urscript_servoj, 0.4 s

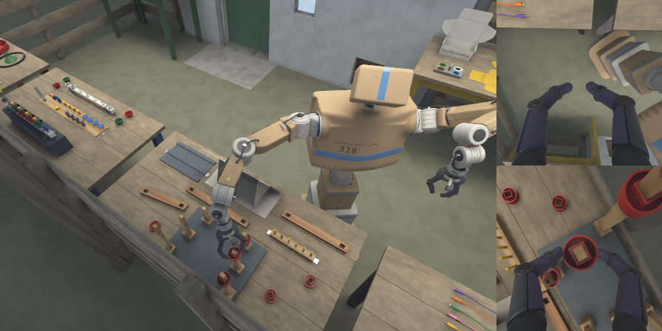R joints 102 62 -114 50 -61 27 151, 481 -576 1058, 38 19 -91, 41 -91 -2, 50, tips 0 -32 146, 0 34 146. L joints 144 36 -117 126 -73 37 -127, 308 261 1203, 2 4 -100, -53 -85 -5, 20, tips 0 19 146, 0 -18 147. Torso joints 619. Base. Camera 914 -478 2200, -61 -2 -79, 1 100 -4
servoj([1.7778, 1.0782, -1.9851, 0.8717, -1.0706, 0.4740, 2.6391]) # right
rq_move(154) # right
set_thumb([0.000, -0.032, 0.146]) # right
set_index([0.000, 0.034, 0.146]) # right
servoj([2.5206, 0.6201, -2.0478, 2.1961, -1.2736, 0.6438, -2.2163]) # left
rq_move(214) # left
set_thumb([0.000, 0.019, 0.146]) # left
set_index([0.000, -0.018, 0.147]) # left
set_torso([0.619])
set_base([0.000, 0.000, 0.0000])

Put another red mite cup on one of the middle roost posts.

servoj([1.7444, 1.0841, -1.9717, 0.8789, -1.0431, 0.4676, 2.6460]) # right
rq_move(184) # right
set_thumb([0.000, -0.021, 0.144]) # right
set_index([0.000, 0.018, 0.142]) # right
rq_move(213) # left
set_index([0.000, -0.019, 0.147]) # left
set_base([0.000, 0.000, -0.0002])
